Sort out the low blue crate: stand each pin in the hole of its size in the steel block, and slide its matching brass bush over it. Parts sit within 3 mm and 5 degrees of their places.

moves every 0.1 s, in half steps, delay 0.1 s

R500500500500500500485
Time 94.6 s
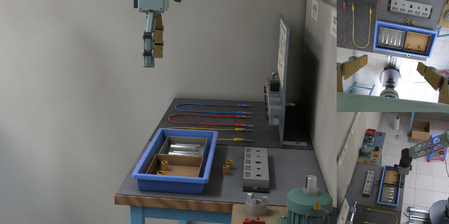C514 R491569688500600500487500401176e394419694

R506514499500500504500
R516534496501502510464
R527554493502502516500
R529566490504502520468
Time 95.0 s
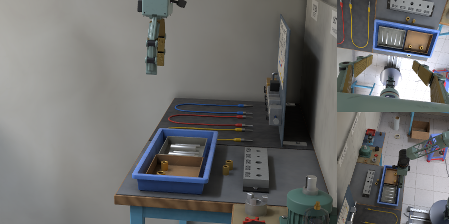C514 R494574688495600500487500401142e399422694

R533572492505504522500
R535574492503504522466
R533574492502502520500
R531572490504502518466
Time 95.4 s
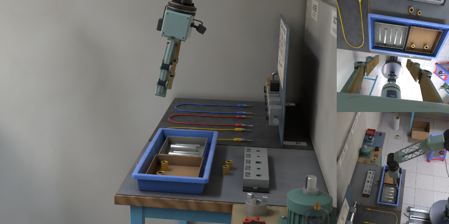C514 R502592686476597504484500401096e426441690

R533572490504504516500
R533572490502504516465
R533572492502502516500
R533574492504502514467
